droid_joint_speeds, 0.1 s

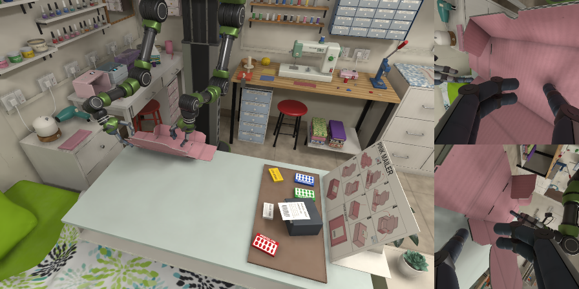R joints 14 27 68 34 -91 -138, 594 -179 390, -26 87 -42, -59 21 78, 43, tips 0 -68 146, 12 -8 133, -12 -8 133. L joints -12 18 89 2 -106 -78, 557 17 374, -2 -67 -74, 2 74 -67, 41, tips 0 66 148, 12 8 133, -12 9 133. Torso joints 617. Base. Camera 1513 447 1156, -76 -15 -63, -21 98 2

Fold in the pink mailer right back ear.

[-0.01, 0.00, 0.01, 0.00, 0.00, 0.01, 0.66, 0.000, 0.000, 0.000, 0.000, 0.000, 0.000, 0.000, 0.000, 0.000, 0.00, -0.01, 0.02, 0.00, -0.01, 0.00, 0.51, 0.000, -0.016, 0.006, 0.000, 0.000, 0.000, 0.000, 0.000, 0.000, 0.000, 0.000, 0.000, 0.00]
